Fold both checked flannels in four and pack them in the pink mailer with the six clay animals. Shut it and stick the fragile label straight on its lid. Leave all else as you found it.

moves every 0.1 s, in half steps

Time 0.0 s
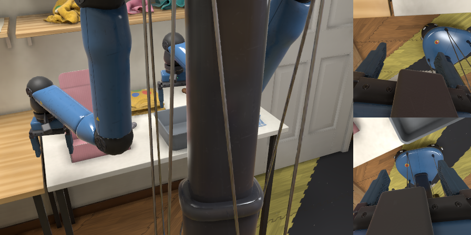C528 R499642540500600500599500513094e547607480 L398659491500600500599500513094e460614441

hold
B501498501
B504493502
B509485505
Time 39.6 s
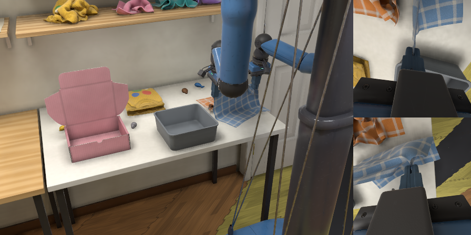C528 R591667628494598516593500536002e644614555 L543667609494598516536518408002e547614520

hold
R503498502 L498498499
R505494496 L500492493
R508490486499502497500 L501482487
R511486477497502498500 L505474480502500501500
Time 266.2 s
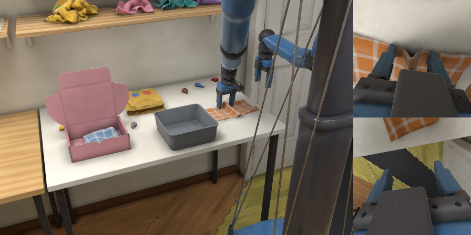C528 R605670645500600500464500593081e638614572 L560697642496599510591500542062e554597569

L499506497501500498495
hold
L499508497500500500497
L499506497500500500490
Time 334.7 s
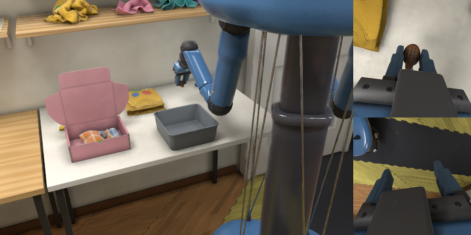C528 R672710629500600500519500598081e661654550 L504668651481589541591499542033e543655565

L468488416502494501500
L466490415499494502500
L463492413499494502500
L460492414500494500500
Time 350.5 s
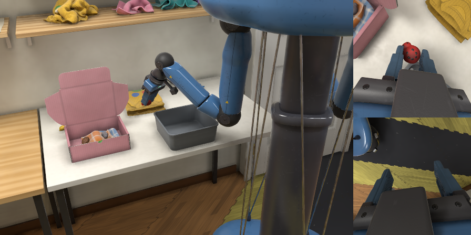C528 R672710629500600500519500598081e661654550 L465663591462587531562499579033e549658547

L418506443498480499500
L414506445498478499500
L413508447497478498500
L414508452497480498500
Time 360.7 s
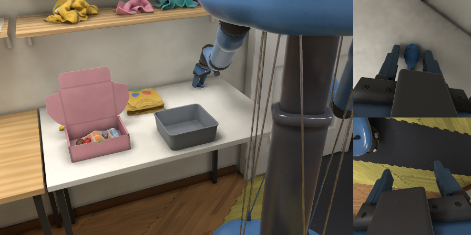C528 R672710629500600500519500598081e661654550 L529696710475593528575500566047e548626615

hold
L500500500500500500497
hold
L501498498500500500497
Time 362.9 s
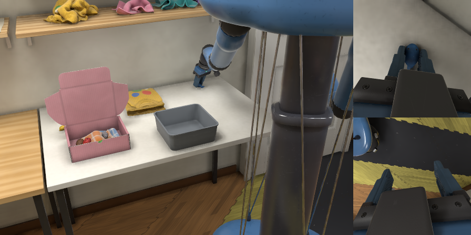C528 R672710629500600500519500598081e661654550 L529696710475593528575500566028e548626615

hold
hold
hold
R504482498502508501497 L505478491500504500500
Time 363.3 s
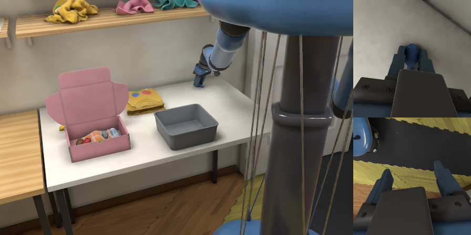C528 R672710629500600500520500598081e661654550 L529696709476593528575500566028e548626615

R507464492505516503492 L511458481500508500500
R509450489509524505500 L519450467500512500500
R513444486509532505493 L526450455502514501500
R513450486508534507500 L535462449502518501500
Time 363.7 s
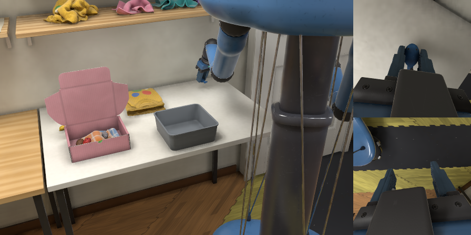C528 R674699627497600507539495592068e662655546 L534685702478592531581499558028e550636605

R512462488508532507496 L542478444500522500500
R511470490505534507500 L547486439500524500500
R509476493505534507496 L552488435499522502500
R507478492507534509500 L559490430499522502500
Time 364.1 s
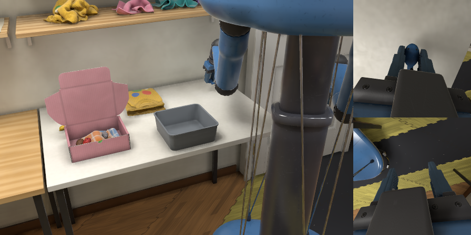C528 R676692625494599513562494578060e662656543 L545682688483592535590500544028e553646591

R508480491507534509495 L560492429500524500500
R508484491504534509500 L560494429500524500500
R507486492505532507496 L562496430500522500500
R507486492505532507500 L561500431500522500500
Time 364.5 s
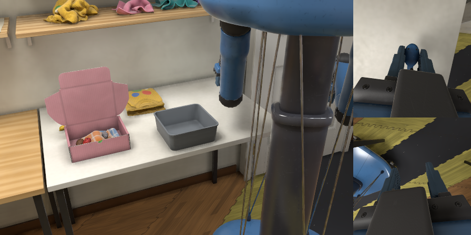C528 R678689623492598519580495559051e662656539 L559680672490592538596500527028e555652577

R508486491505534507496 L559500435500522500500
R511484490506534506500 L559500435498520499500
R512486488506534506496 L558502437498520499500
R513488486507534504500 L557504438498520499500
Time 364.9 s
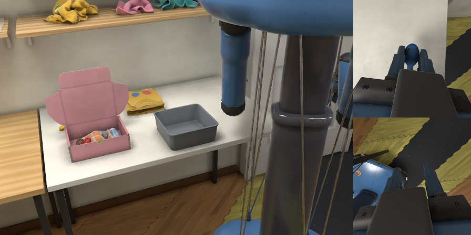C528 R680686620493597525593498536043e661657535 L572681658496592539599500511028e556656565

R513486486505534503496 L558504437497520501500
R514486485505534503500 L560504438497520501500
R514488485506534501496 L559506439498518499500
R515488483504534500500 L559506439498518499500
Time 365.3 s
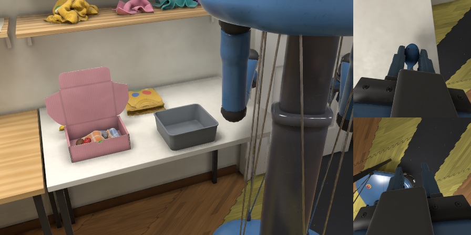C528 R683683617499595530599498510035e660658530 L585682644501592538600500497028e556657555

R515488483503534502497 L559508439500520500500
R516490484505532503500 L555508446500518500500
R514494485506528501500 L549508452498516499500
R512494488504522500500 L539508460498512499500
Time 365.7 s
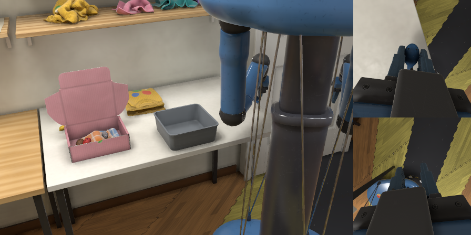C528 R687681614505594534599500487032e658658526 L596683633506593537599500484028e553658548

R508496491502516501500 L529508471498510499500
R505496496500510500500 L515504486
R501498498500504500497 L505500496
R500500500
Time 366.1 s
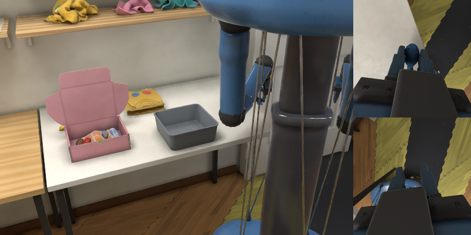C528 R687680613507594534598500480032e658658525 L599684630507593537598500481028e553658547

hold
hold
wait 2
R500496500 L500496500
R500484500e500486500 L500486500e500486500
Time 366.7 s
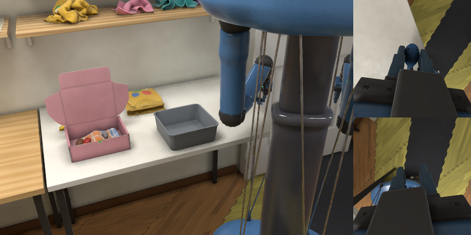C528 R688680613507594534598500481029e658658525 L599684630507593537598500481028e553658547

R500470500e500470500 L500470500e498470499
R500458500e500460500 L500456500e500460500
R500448500e502458504 L500448500e501458503
R500448500e502458504 L500450500e502458501
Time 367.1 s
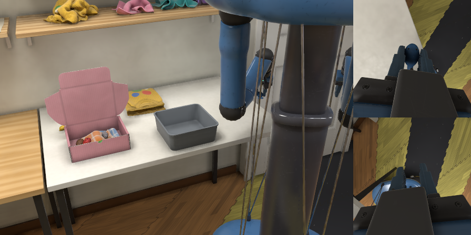C528 R688671613507594534598500481029e658650525 L599675630507593537598500481028e553650547

R500456500e500460500 L500456500e500460500
R498462499e498460499 L500460500e498460499
R498462499e499460497 L500460500e498460499
R500460500e500460500 L500460500e498460499
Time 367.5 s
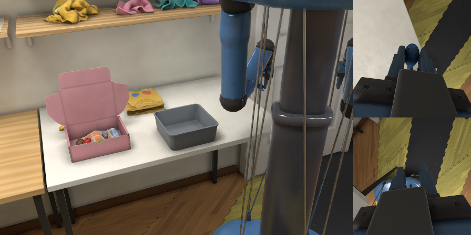C528 R687662613507594534598500481029e658641525 L599665630507593537598500481028e553641547

R500458500e500460500 L500460500e498460499
R500464500e499460497 L500466500e498460496
R501480498e497466494 L500478500e497466494
hold
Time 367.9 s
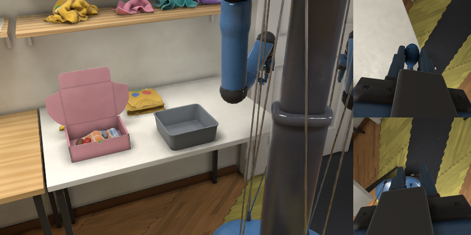C528 R688655613507594534598500481029e658632525 L599658630507593537598500481028e553632547

R500498500
hold
hold
hold
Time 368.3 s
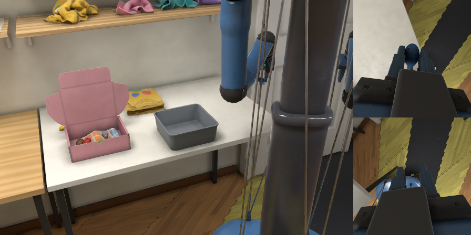C528 R688655613507594534598500481029e658632525 L599658630507593536598500481028e553632547

hold
B499503501
B498507503
B496511506
B495515508
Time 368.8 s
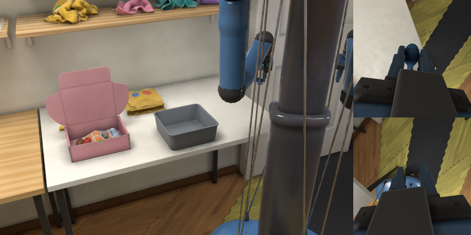C528 R684655613506594534598500482029e655632525 L596658630507593537598500482028e550632546

B493520510
B492523512
B491526514
B490530516
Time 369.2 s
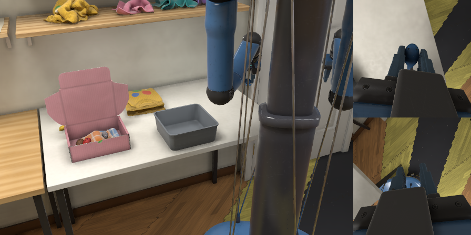C528 R670655615505594534599500485029e644632525 L581658628505593537599500485028e538632543

B488533517
B487536519
B487539521
B486542522
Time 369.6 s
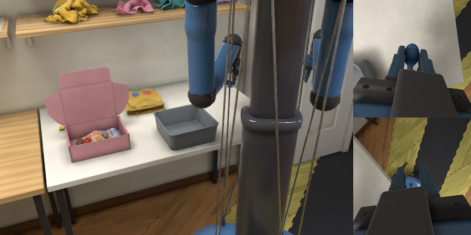C528 R647655616503594534600500491029e627632525 L558658624503593537600500491028e520632536

B484544523
B483546524
B483547525
B482549526
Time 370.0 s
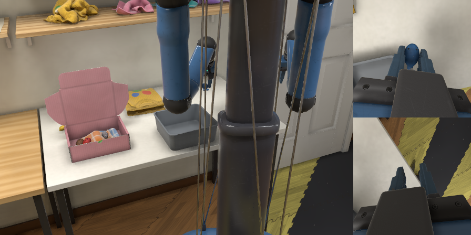C528 R618655616500594534600500498029e605632523 L528658617501593537600500499028e497632527

B482551527
B482552527
B482552528
B481553528
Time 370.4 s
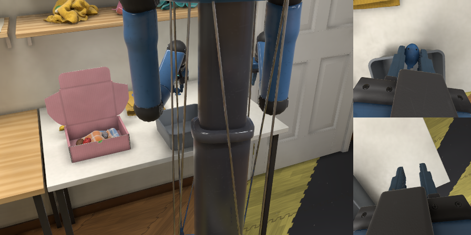C528 R586654613498594534600500507029e580632520 L496658606497593537600500507028e473632514

B481553528
B481552528
B481551527
B481551527
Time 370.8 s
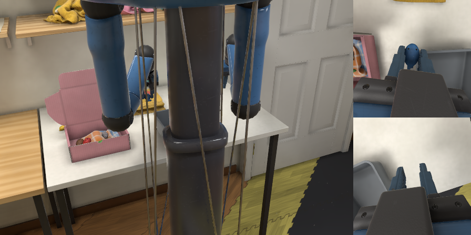C528 R553654607495594534599500515029e555632514 L464658593494593537599500516028e449632498

B482550526
B483548525
B484547525
B484545524
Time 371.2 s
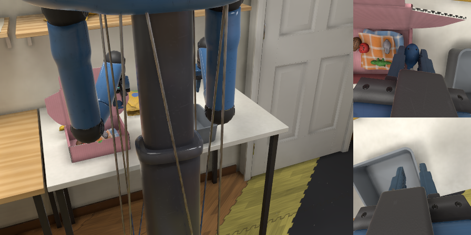C528 R523654599492594533597500523029e533632506 L436658578491593536597500524028e428632483

B485542522
B486539521
B487537520
B488534518
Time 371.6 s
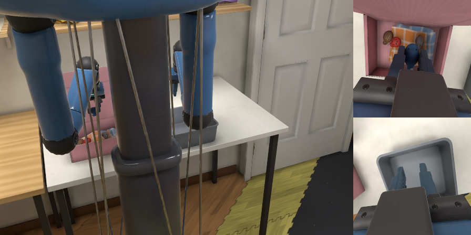C528 R499654590490594533595500530029e515632499 L413658563489593536595500530028e412632468

B490531516
B491527514
B492524512
B493520511
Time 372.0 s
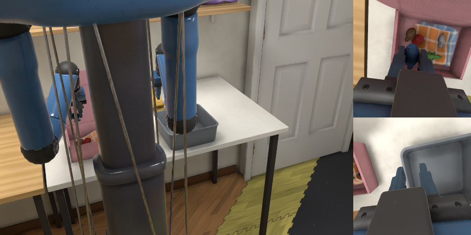C528 R483654584488594532594500534029e503632493 L398658553488593535594500534028e402632458

B495516509
B496512506
B497508504
hold
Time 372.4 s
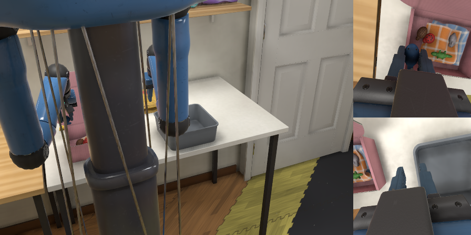C528 R476654580488594532593500536029e498632490 L392658548487593535593500536028e397632453

hold
hold
hold
hold
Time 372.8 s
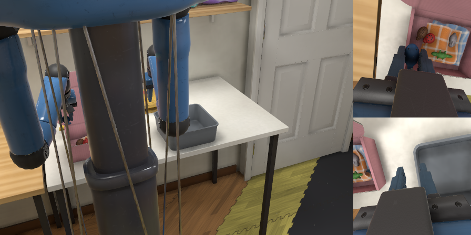C528 R476655580487594532593500536029e497632490 L392658548486593535593500536028e397632453

hold
R498496499498506503500 L507506500498500499500
R499492502493512508500 L517514503497500498500
R501490505490518513500 L522522506496500500500
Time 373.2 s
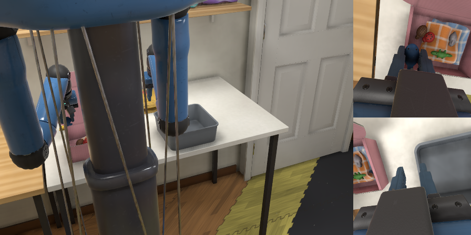C528 R475654580486594531595504532029e497632491 L393660548487593533593500536028e397632453

R501490505488524516500 L526528506494500499500
R499488506487526518500 L525532505493502496500
R497486505488526516500 L520534502493502496500
R498486503486524515500 L516536500493500496500
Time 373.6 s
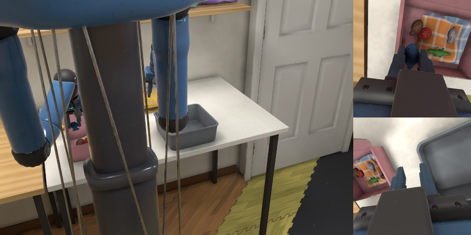C528 R475651582480595525598518512029e497632496 L399667549489595529593500535028e397632455

R500486504486524515500 L514536499495500497500
R500488504486522515500 L512534500494500499500
R500488504487520514500 L509532501494500499500
R498490503489516510500 L506526501497500498500
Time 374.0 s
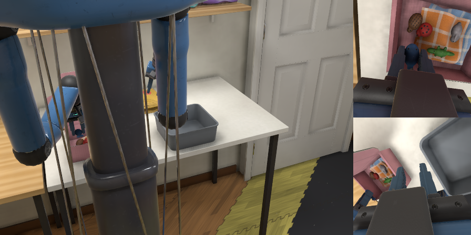C528 R475648583473594519595529493029e496631501 L401675549490597524593500536028e397632457

R498494503493512505500 L503518499497500498500
R500496500496506502500 L501510498
R501498498499502502500
hold
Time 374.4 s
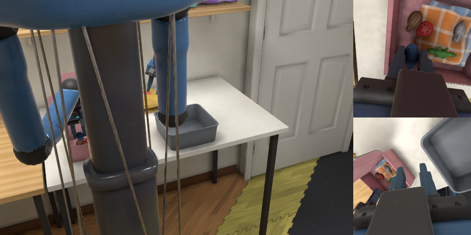C528 R475647583471594518594531486029e497631503 L402678549491597523593500536028e398632457

R500500500
L500500500
L498508499
L498518499
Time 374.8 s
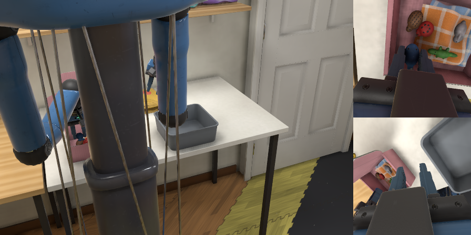C528 R475647583471594518594532486029e497631503 L401679549491597523593500536028e397632457

L497528501503500499500
L496536500
L497538498502500501500
L498538499
